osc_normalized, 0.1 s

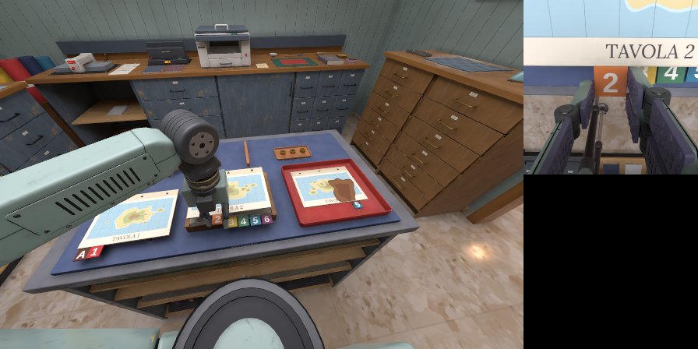R 489 63 950, -1 1 -100, 0 -100 -1, 29. Base. Camera 236 -13 1350, 70 -11 -71, -16 -99 0

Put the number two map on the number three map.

[0.003, -0.001, -0.008, 0.000, -0.003, 0.000, 0.67, 0.000, 0.000, 0.000]
